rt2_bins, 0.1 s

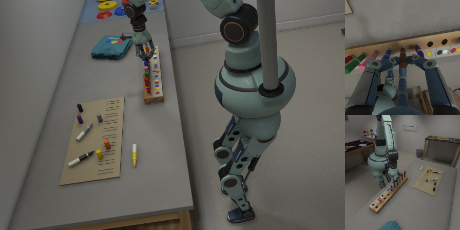R 390 -281 909, -1 -1 -100, -61 -79 1, 13, tips 0 -14 145, 14 8 146, -11 7 146. Base. Camera 226 1161 1720, 4 -77 -64, -99 5 -13

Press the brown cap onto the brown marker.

0 128 128 126 128 128 128 226 128 128 128 128 128 128 128 128 128 128 128 128
